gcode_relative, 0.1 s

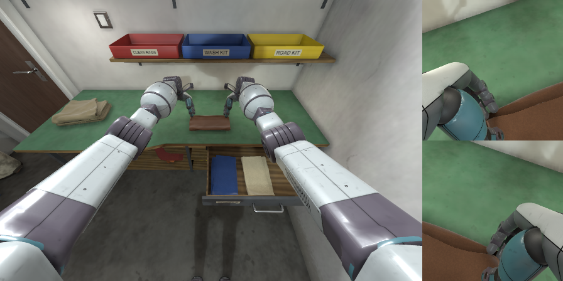R 970 -106 853, -31 28 -91, 95 -1 -33, 26, tips 21 34 153, 30 81 154, 6 78 154. L 972 132 854, -31 -27 -91, -95 -1 32, 27, tips 21 -33 153, 30 -83 154, 6 -79 153. Base. Head 0 49. Camera 182 0 1464, 66 0 -75, 0 -100 0

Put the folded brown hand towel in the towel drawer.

T1 G91 G1 X2.3 Y0.0 Z0.5 A-0.1 B-1.0 C0.0 S33.2
T1 M100 (thumb) 0.1 1.0 0.1
T1 M100 (index) -0.1 -1.0 0.2
T2 G91 G1 X2.0 Y0.0 Z0.8 A0.0 B-1.2 C0.0 S33.4
T2 M100 (thumb) -0.6 -1.3 -0.1
T2 M100 (index) 0.1 1.2 0.4
